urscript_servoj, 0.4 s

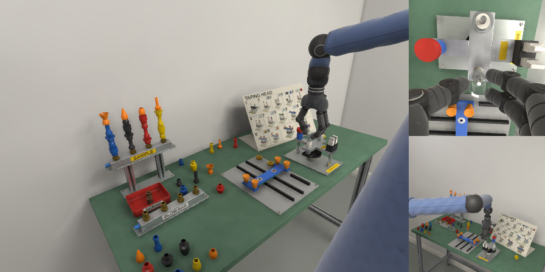R joints 113 57 -125 99 -74 9 -64, 748 -494 1015, 0 0 -100, -97 -23 0, 22, tips 0 -22 176, 15 22 178, -15 23 178. Torso joints 772. Base. Camera 40 272 1495, 84 -32 -44, -39 -92 -7
servoj([1.9795, 1.0003, -2.1752, 1.7325, -1.2835, 0.1644, -1.1111])
rq_move(218)
set_thumb([0.000, -0.022, 0.176])
set_index([0.015, 0.022, 0.178])
set_middle([-0.015, 0.023, 0.178])
set_torso([0.772])
set_base([0.000, 0.000, 0.0000])

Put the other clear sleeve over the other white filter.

servoj([1.9747, 1.0012, -2.1750, 1.7334, -1.2792, 0.1607, -1.1104])
rq_move(243)
set_thumb([0.000, -0.016, 0.174])
set_index([0.015, 0.016, 0.176])
set_middle([-0.015, 0.017, 0.176])
set_base([0.000, 0.000, 0.0001])
